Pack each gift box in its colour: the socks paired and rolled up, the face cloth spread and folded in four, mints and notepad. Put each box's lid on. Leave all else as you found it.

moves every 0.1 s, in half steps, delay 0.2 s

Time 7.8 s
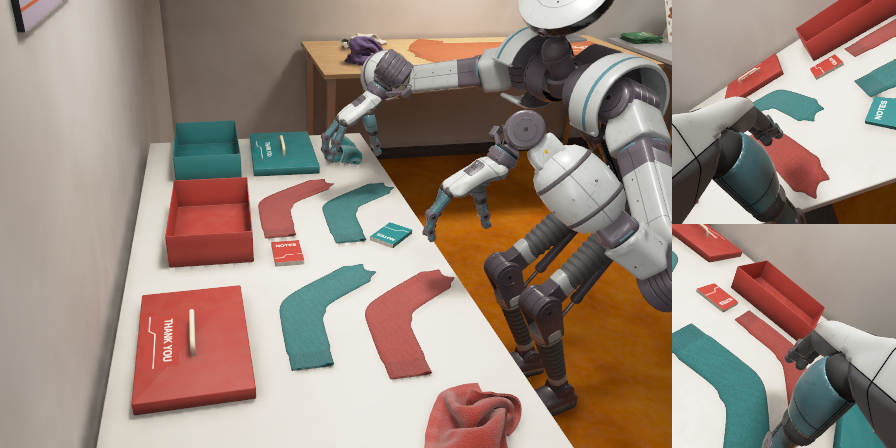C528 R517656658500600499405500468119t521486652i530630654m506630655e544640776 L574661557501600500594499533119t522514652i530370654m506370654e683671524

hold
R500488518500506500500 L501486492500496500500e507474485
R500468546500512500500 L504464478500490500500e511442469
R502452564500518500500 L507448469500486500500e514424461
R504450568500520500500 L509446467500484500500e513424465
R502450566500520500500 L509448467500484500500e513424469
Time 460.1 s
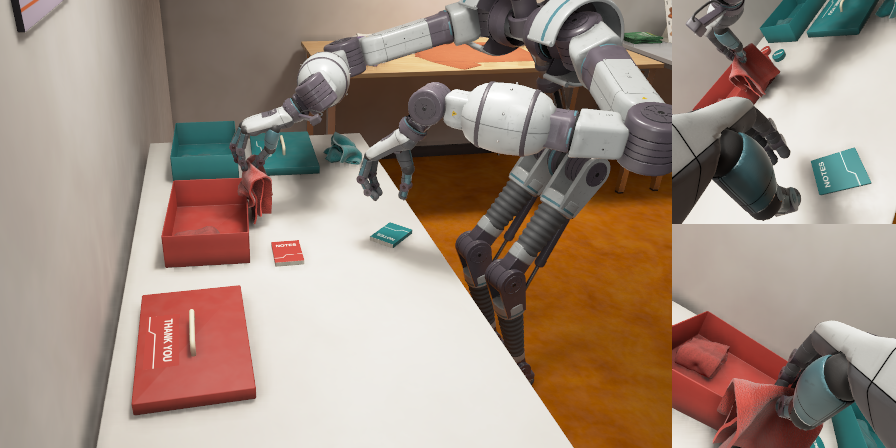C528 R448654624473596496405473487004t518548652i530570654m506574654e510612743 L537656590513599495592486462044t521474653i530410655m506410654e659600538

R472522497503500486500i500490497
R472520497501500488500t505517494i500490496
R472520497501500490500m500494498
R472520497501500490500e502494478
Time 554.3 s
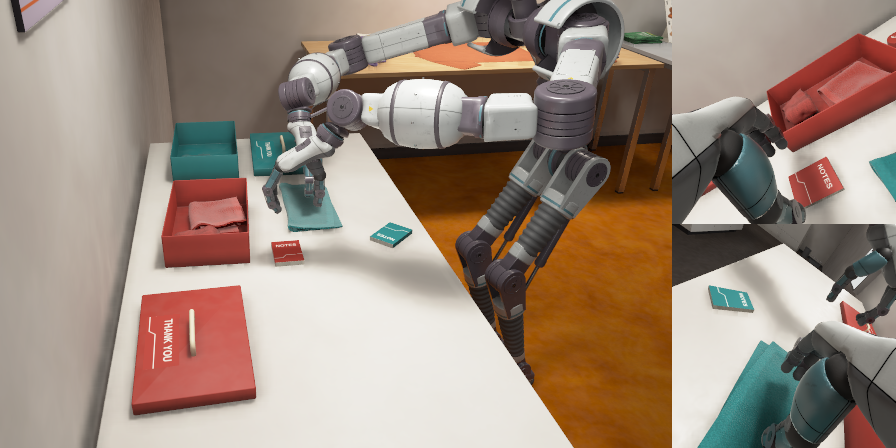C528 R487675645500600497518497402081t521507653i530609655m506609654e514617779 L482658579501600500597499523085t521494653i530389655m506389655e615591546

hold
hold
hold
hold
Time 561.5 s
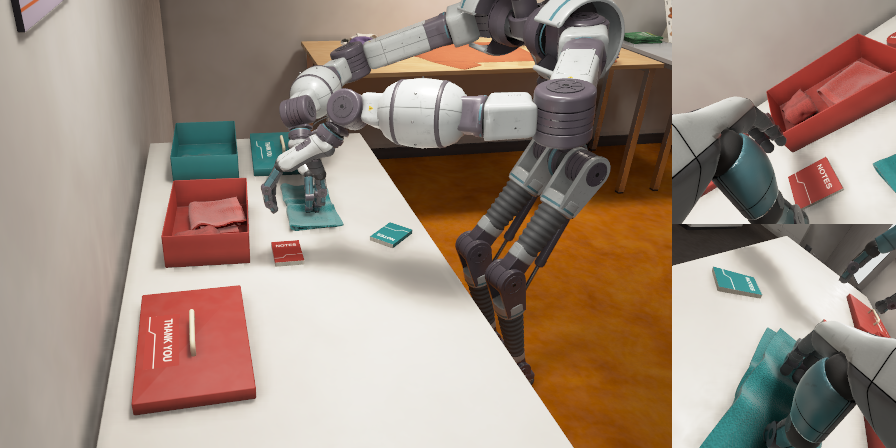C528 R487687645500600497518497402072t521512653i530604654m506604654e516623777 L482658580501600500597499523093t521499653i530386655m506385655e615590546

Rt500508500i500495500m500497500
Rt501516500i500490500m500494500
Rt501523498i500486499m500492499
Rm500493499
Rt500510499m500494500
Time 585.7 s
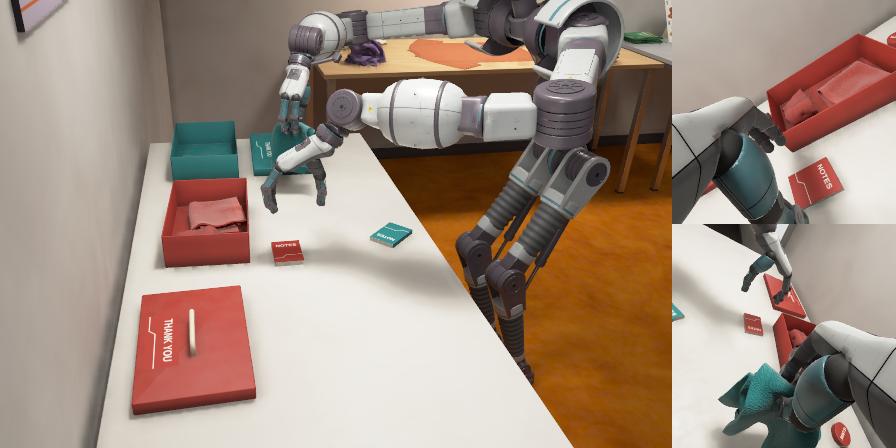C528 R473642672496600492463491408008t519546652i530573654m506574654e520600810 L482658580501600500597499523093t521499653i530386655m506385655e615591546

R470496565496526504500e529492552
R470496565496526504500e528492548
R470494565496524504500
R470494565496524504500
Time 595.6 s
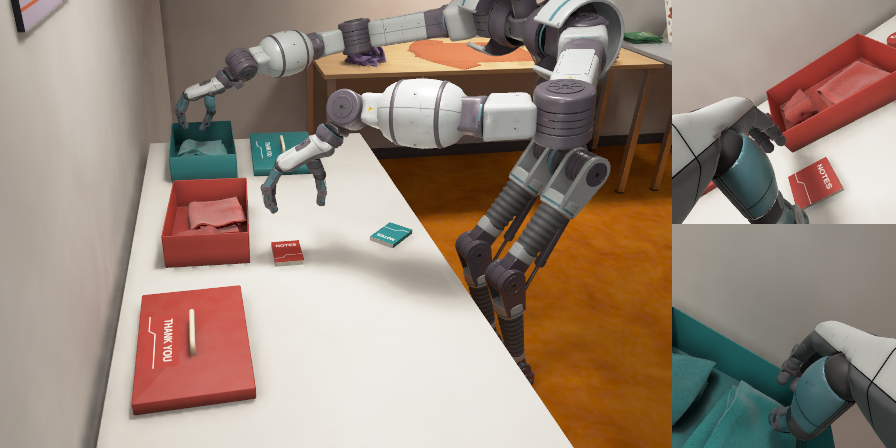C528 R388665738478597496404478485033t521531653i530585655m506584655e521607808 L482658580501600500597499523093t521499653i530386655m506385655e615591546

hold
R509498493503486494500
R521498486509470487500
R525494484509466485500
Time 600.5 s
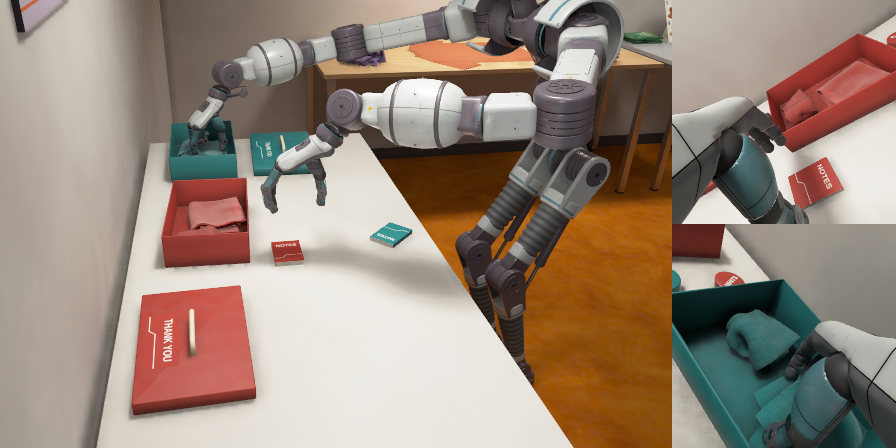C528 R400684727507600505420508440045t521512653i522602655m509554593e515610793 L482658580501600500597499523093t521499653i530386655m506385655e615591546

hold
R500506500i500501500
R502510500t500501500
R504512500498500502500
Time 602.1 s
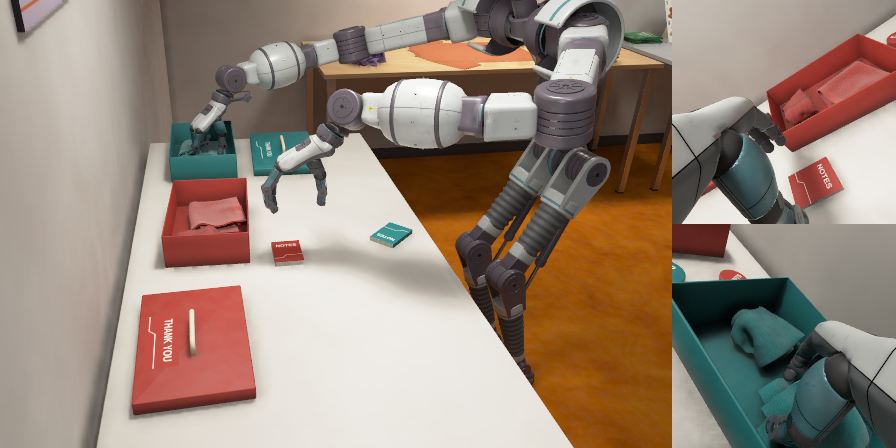C528 R401686727504600503421505438026t522526652i522592654m508554590e516612795 L482658580501600500597499523093t521499653i530386655m506385655e615591546

R502504500t500505500i501495500m500500496
R502500500502498496500t500501501i500499501
R502502500502498496500t499498501i499503501m501500500
R502504500504498498500t499494502i499506502m500500503
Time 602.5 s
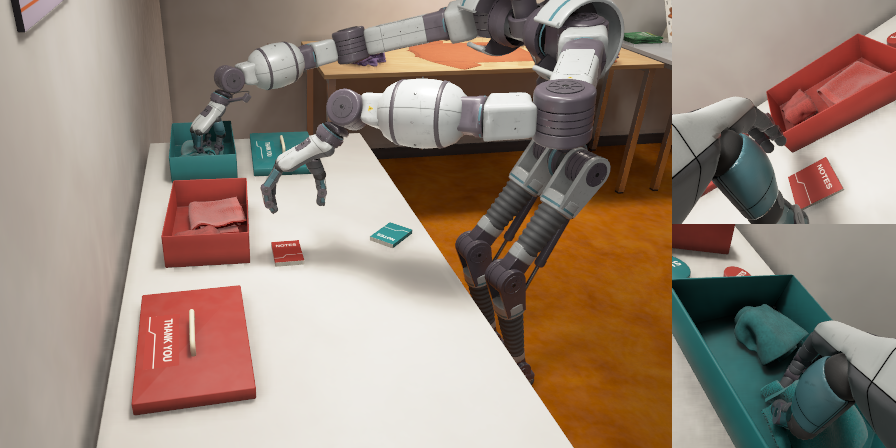C528 R402687727506600505423508437004t523541651i524575652m508554585e516612794 L482658580501600500597499523093t521499653i530386655m506385655e615591546

R502502500504498498500t499489502i498511502
R502502500502498498500t499489502i498512503m500500503
Rt499491501i498512502m500500503
Rt500497500i499511502m500500503
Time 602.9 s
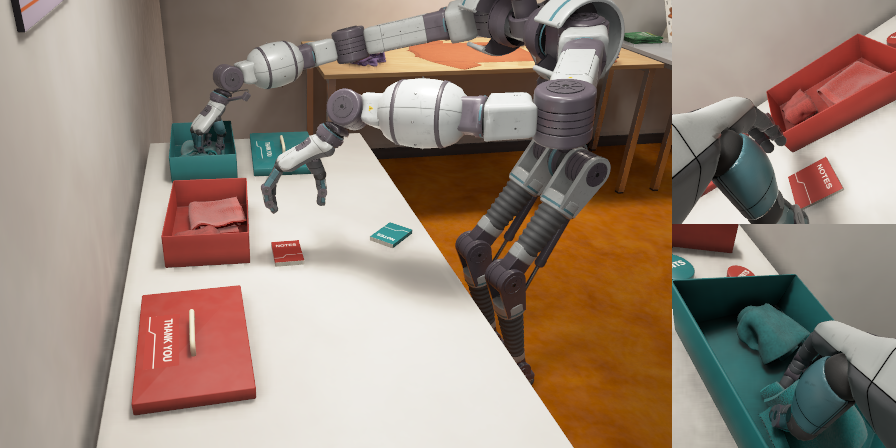C528 R402687727508599507424510436014t522533653i523580653m509554588e515611792 L482658580501600500597499523093t521499653i530386655m506385655e615591546

Ri498511501m500500503
Ri498510501m500501503
Ri498510501
Ri499509501
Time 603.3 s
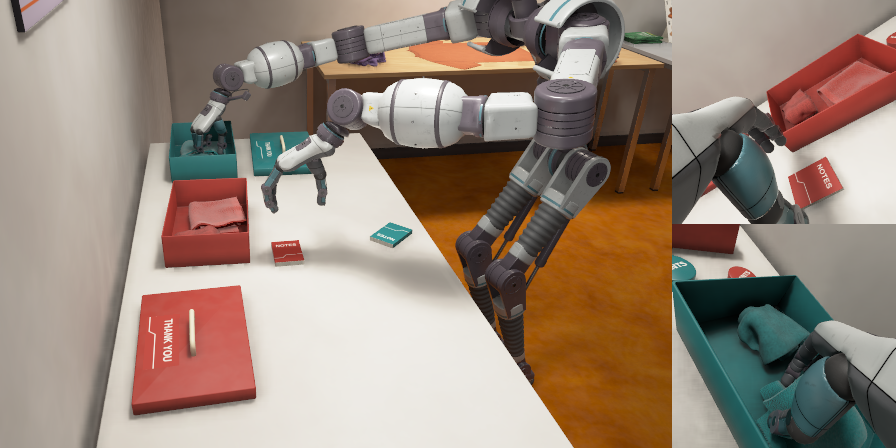C528 R403686727507599507424510436022t521528653i522586654m509554591e515611792 L482658580501600500597499523093t521499653i530386655m506385655e615591546

hold
R498508500502498496500
R498506498507498491500
R496504498513498487500t500501500i499504501
R496504496516498482500t500505500i500497500m500500499
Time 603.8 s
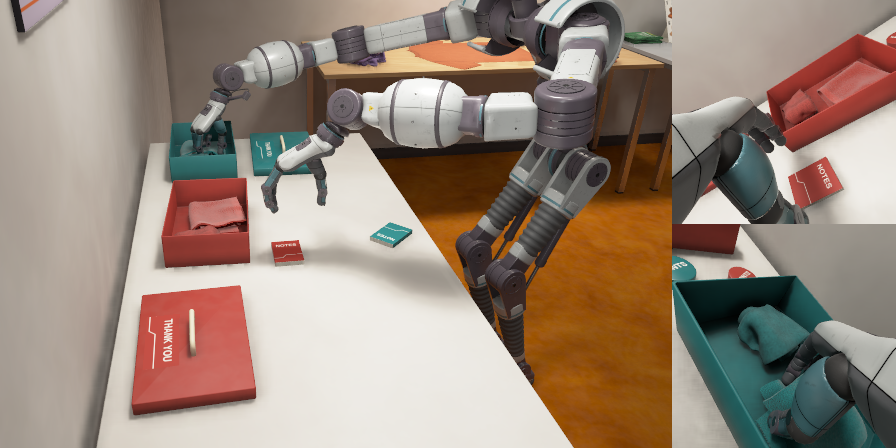C528 R403686727508599507425511435024t521528653i522589655m509554593e515611792 L482658580501600500597499523093t521499653i530386655m506385655e615591546

R496504496516498480500t501508499i501492499m500499496
R496504498516498482500t500506499i501493499
R498502498516498482500m500500496
R500500500511498489500t499500500m500500496
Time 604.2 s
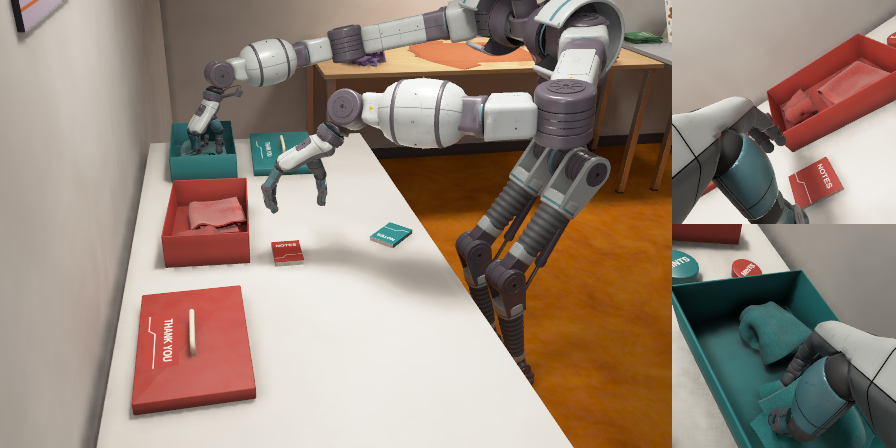C528 R402685727518597516428524435019t522532653i522587655m509554592e511608780 L482658580501600500597499523093t521499653i530386655m506385655e615591546

Ri500501501
Rt500499501m500500498
R500500502m500500501
Rm500500502
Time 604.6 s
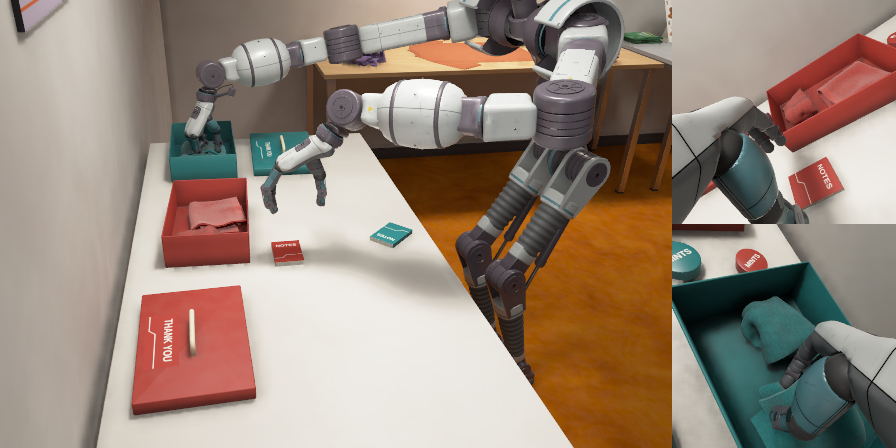C528 R402685727525594523431534437014t521534652i523582654m509554586e509606769 L482658579501600500597499523093t521499653i530386655m506385655e615591546

Rt500501500m500500503
Rm500500503
hold
R500492502496502504500t500499500i499502500m500501502
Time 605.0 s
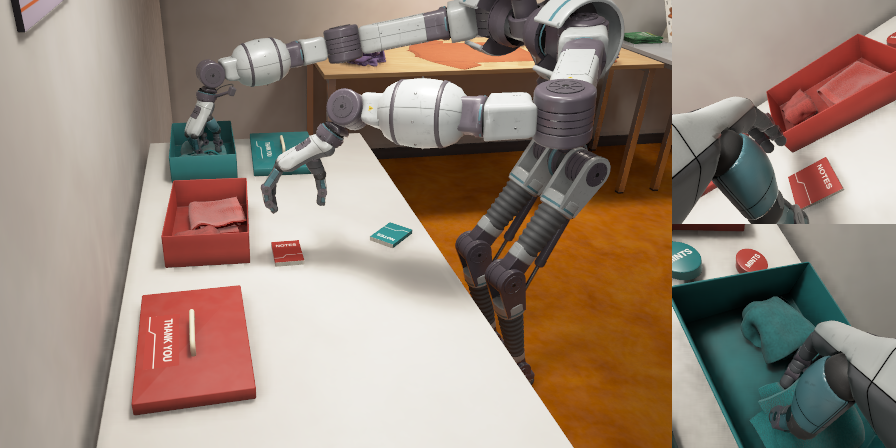C528 R402685727525594523431534437014t521534653i523583655m509554588e509606769 L482658580501600500597499523093t521499653i530386655m506385655e615591546

R500482502493502509500t500498500m500501502e505492552
R500478504491502509500t500494500i499505500m499500503
R500474504491502509500t500498500i500501500
R502476504491504509500t500496500i500504500
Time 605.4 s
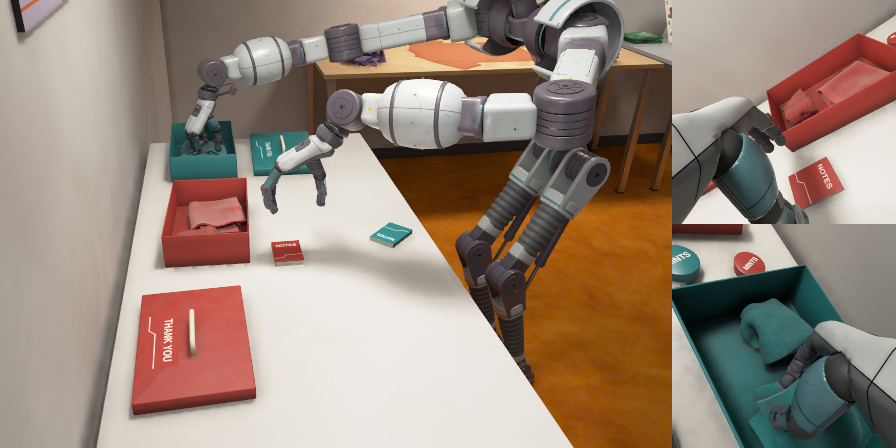C528 R402684727523595521429531437016t521533653i523584655m509554590e509605775 L482658580501600500597499523093t521499653i530386655m506385655e615591546

R502470500491508509500t500498500i500501500
R500470500493510509500t500495500i499505500
R500474502493510509500t500493500i499507500
R500484502
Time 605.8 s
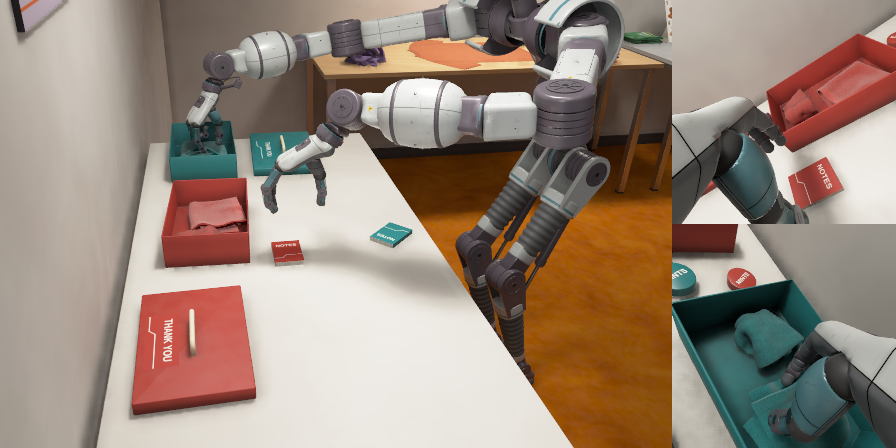C528 R402678727516598514425522437022t521529653i523588655m508554593e512604786 L482658580501600500597499523093t521499653i530386655m506385655e615590546

R502496502498502500500t500496500
hold
hold
hold
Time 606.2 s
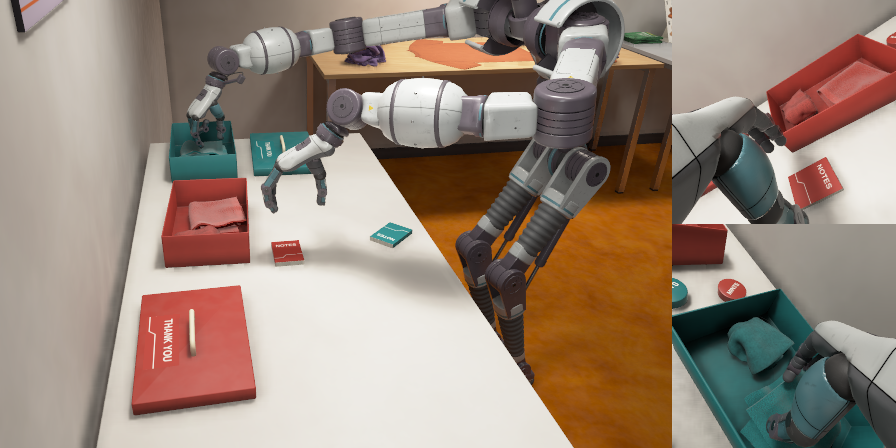C528 R402674727513599510422517440032t521522653i522594655m508554593e513603791 L482658580501600500597499523093t521499653i530386655m506385655e615590546

R500500500
R499488494498504504500t500497500i499503500
R501466486495512509500t500493500i499506500
R502450482491518513500t501497500i500502500
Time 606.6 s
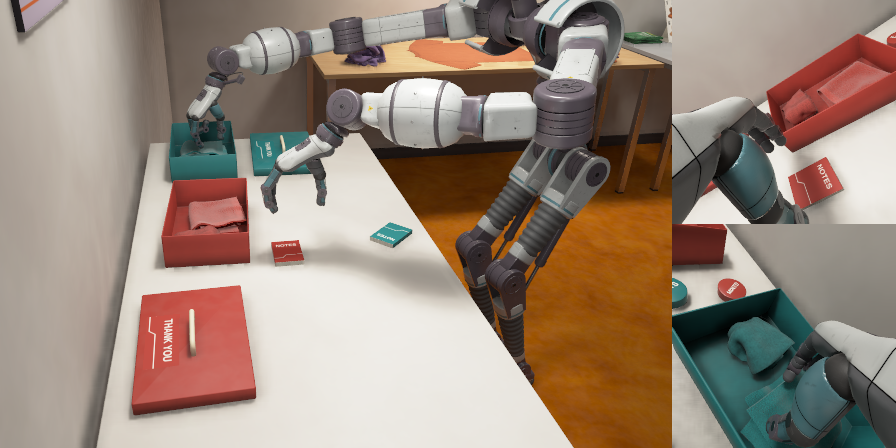C528 R402674727513599510421517441032t521522653i522595655m508554593e513604791 L482658580501600500597499523093t521499653i530386655m506385655e615590546

R504444478491518513500t500496500i500503500e509478537
R504458482493514511500t500494500i500505500
R503480490t500492500i500508500
hold
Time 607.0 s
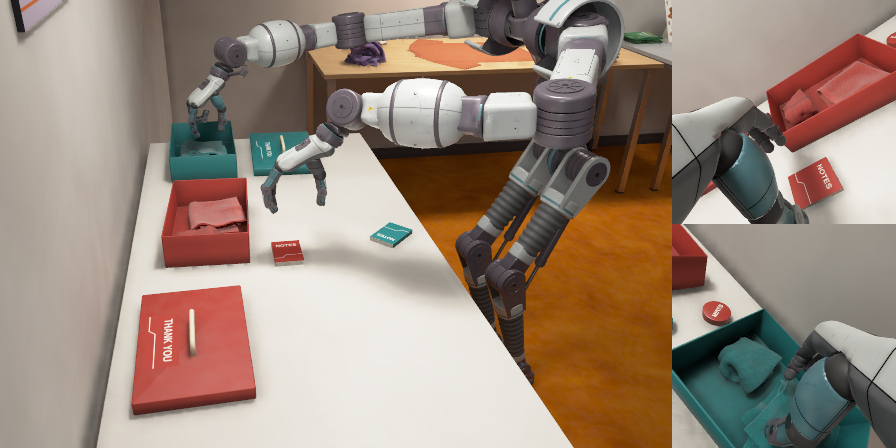C528 R402663723505600503414506450040t521517653i521599655m508554593e515600798 L482658580501600500597499523093t521499653i530386655m506385655e615590546

hold
hold
hold
hold
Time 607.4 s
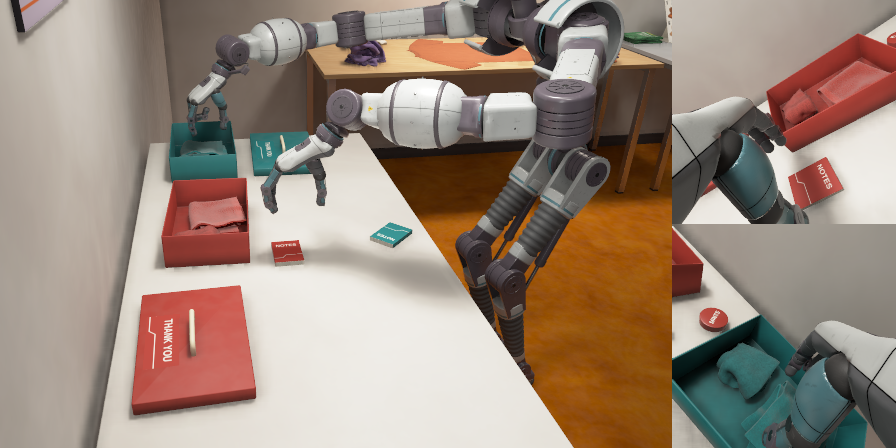C528 R402662722504600503413505451050t521510653i521606655m508554593e515600800 L482658580501600500597499523093t521499653i530386655m506385655e615591546

Rt500497500i501504500m500500505
Rt500490501i503511501m499504524
Rt500484500i506518500m498529550
Rt500481499i507518499m498566554
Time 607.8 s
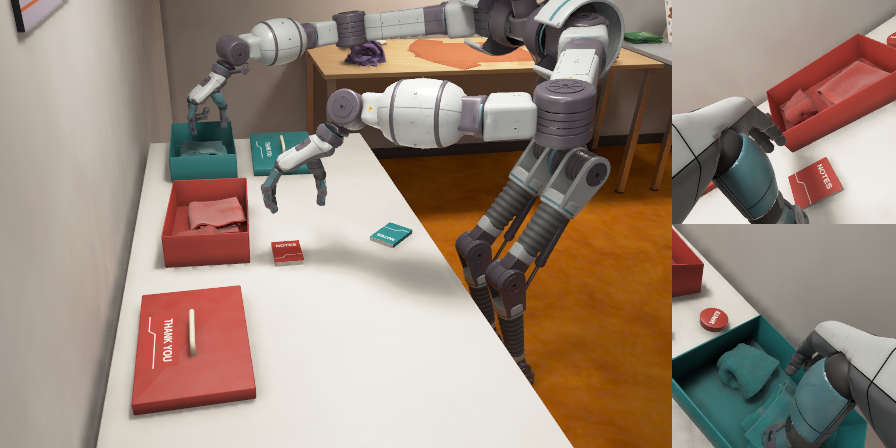C528 R403662722504600502413505451053t521508653i522609655m508554596e515600800 L482658580501600500597499523093t521499653i530386655m506385655e615590546

Rt500486498m499563535
Rm500542510
Rm500521500
hold
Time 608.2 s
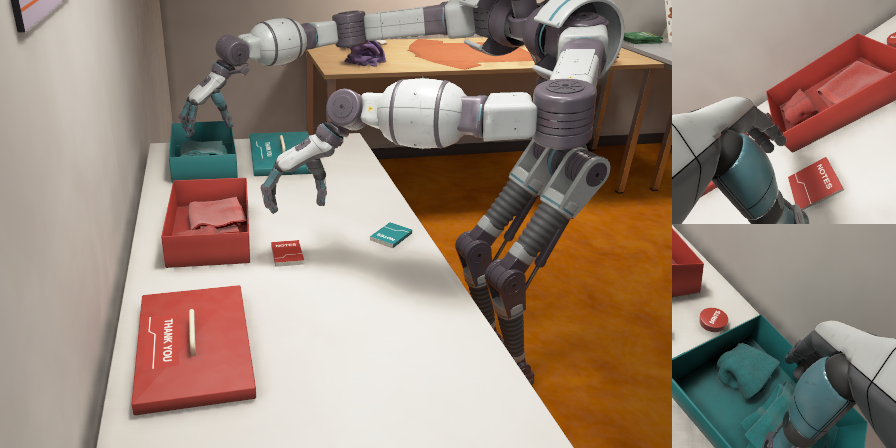C528 R402662722504600502413505451115t521487652i529628654m506616655e515600799 L482658580501600500597499523093t521499653i530386655m506385655e615590546

R502500496500502500500t500502501i501500500m500504500
R513498467500508500500
R524496436498512502500i500499501m500499500
R533494419498514504500
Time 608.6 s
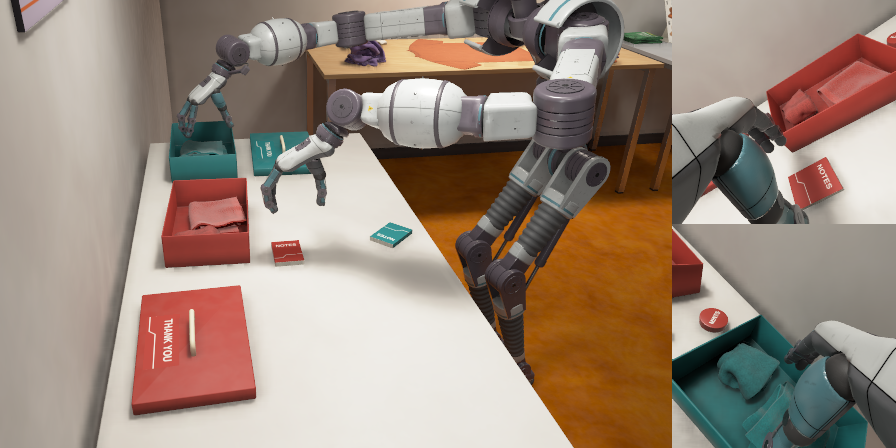C528 R403662721504600502412505453119t521487652i530627654m506629655e515600799 L482658580501600500597499523093t521499653i530386655m506385655e615590546

R533494421500516504500t500506502i500497501m500498500e492496479
R533494421500516504500t500503501i500499500m500499500e489494471
R533494421498516504500t500505501i500496500m500496500e489498469
R533494421498516504500t500503500i500498500m500496500e489502463
